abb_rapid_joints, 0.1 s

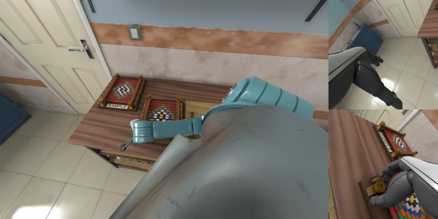R joints 12 30 -43 129 -9 -101 71, 366 -190 874, -1 0 -100, 91 -42 -1, 52, tips 14 14 125, 24 80 126, 6 80 125. L joints 119 93 -104 143 68 -73 52, 367 336 1105, 0 0 -100, -100 0 0, 96, tips 15 12 123, 21 -106 124, 4 -106 125. Torso joints 365. Base. Head -52 51. Camera 96 -59 1415, 39 -49 -78, -78 -62 0
T_ROB_R: MoveAbsJ [11.7,30.1,-43.4,129.0,-8.9,-101.0,70.6], vmax, fine, tool0;
T_ROB_R: g_MoveTo 51.7;
T_ROB_R: Set_thumb [14.4,13.5,124.6];
T_ROB_R: Set_index [23.9,80.3,125.7];
T_ROB_R: Set_middle [6.1,80.1,125.3];
T_ROB_L: MoveAbsJ [118.9,93.5,-104.3,142.5,68.3,-73.2,52.2], vmax, fine, tool0;
T_ROB_L: g_MoveTo 96.0;
T_ROB_L: Set_thumb [15.1,12.0,123.1];
T_ROB_L: Set_index [21.2,-105.7,124.2];
T_ROB_L: Set_middle [4.1,-106.2,125.3];
Set_torso [365.3];
Set_base [0.0,0.0,0.0];
Set_head [-51.6,51.3];

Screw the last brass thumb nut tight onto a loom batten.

T_ROB_R: MoveAbsJ [12.0,30.0,-43.2,129.8,-8.6,-102.0,70.1], vmax, fine, tool0;
T_ROB_R: g_MoveTo 51.6;
T_ROB_R: Set_thumb [14.6,14.0,124.3];
T_ROB_R: Set_index [23.7,80.0,125.3];
T_ROB_R: Set_middle [6.0,80.3,125.5];
Set_head [-51.5,51.3];
